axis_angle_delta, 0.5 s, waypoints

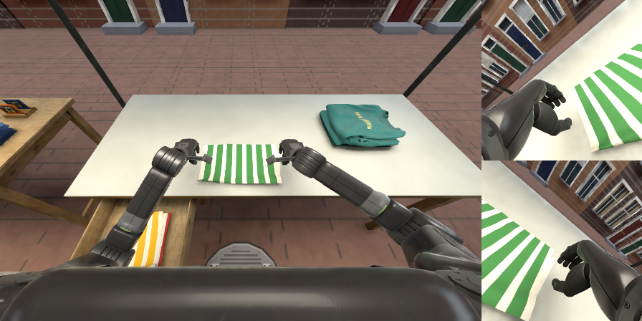R 474 -178 905, 22 0 -98, 98 0 22, 34, tips 15 22 124, 21 72 126, 4 72 125, -12 72 122, -28 75 109. L 475 190 906, 22 1 -98, -98 -2 -22, 35, tips 15 -22 125, 21 -72 125, 4 -72 125, -12 -73 122, -28 -74 109. Base. Head 0 54. Camera 66 0 1446, 58 0 -81, 0 -100 0

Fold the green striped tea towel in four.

right position: 11.1 1.0 -4.1; rotation: 0.00 1.00 0.01 10.1; gripper: 3.5; thumb: 0.0 0.1 0.0; index: 0.0 0.0 -0.1; middle: 0.0 0.0 0.0; ring: 0.0 0.0 0.0; little: 0.0 0.0 0.0
left position: 10.8 -0.4 -4.1; rotation: -0.06 0.94 0.33 10.8; gripper: 3.5; thumb: 0.0 0.0 0.0; index: 0.0 0.0 0.0; middle: 0.0 0.0 0.0; ring: 0.0 0.0 0.0; little: 0.0 0.1 0.0
head: -0.1 0.0
